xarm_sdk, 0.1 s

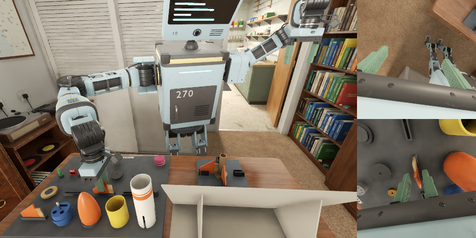R 448 -448 63, 1 0 -100, 97 -25 1, 24. L 317 392 421, 0 0 -100, 0 -100 0, 110. Base. Camera 910 -275 521, -87 20 -45, 23 97 -2
right.set_servo_cartesian([448.0, -447.7, 62.6, 179.6, 0.1, 75.7])
right.set_gripper_position(185)
left.set_servo_cartesian([316.6, 391.7, 420.7, -180.0, 0.0, 0.0])
left.set_gripper_position(850)
base.move(0.0, 0.0, 0.0)

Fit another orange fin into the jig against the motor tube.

right.set_servo_cartesian([448.0, -447.7, 62.9, 179.6, 0.1, 75.7])
right.set_gripper_position(25)
left.set_servo_cartesian([316.4, 391.8, 420.5, -180.0, 0.0, 0.0])
base.move(0.1, 0.0, 0.0)
